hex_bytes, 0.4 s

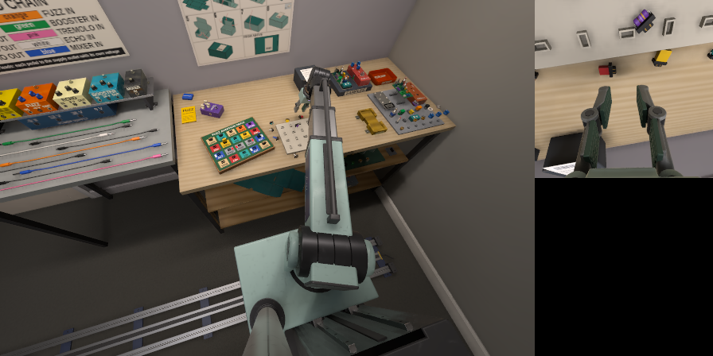R 169 723 817, -19 95 26, -97 -13 -22, 31. Base. Camera 790, 0 87 49, 100 0 0

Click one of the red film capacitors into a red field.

7E677785980884382FACF800800800
